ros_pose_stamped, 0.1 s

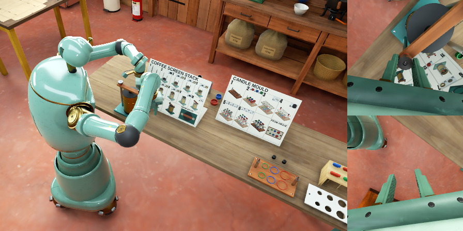R 412 -253 289, 0 0 -100, 100 -9 0, 40. L 437 -4 217, 1 -1 -100, 29 96 0, 28. Base. Camera 119 -1131 1290, 29 61 -74, 93 -37 7
right_pose: {position: {x: 0.4121, y: -0.2531, z: 0.2894}, orientation: {x: 0.740, y: 0.673, z: 0.000, w: 0.002}}
right_gripper: {position: 0.0397}
left_pose: {position: {x: 0.4370, y: -0.0038, z: 0.2168}, orientation: {x: 0.149, y: 0.989, z: -0.003, w: 0.006}}
left_gripper: {position: 0.0284}
base: {forward: 0.0000, left: 0.0000, turn_left: 0.000}

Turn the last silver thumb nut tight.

right_pose: {position: {x: 0.4117, y: -0.2534, z: 0.2893}, orientation: {x: 0.740, y: 0.673, z: 0.000, w: 0.002}}
left_pose: {position: {x: 0.4358, y: -0.0044, z: 0.2174}, orientation: {x: 0.388, y: 0.922, z: 0.001, w: 0.005}}
left_gripper: {position: 0.0003}
base: {forward: -0.0001, left: 0.0000, turn_left: 0.000}
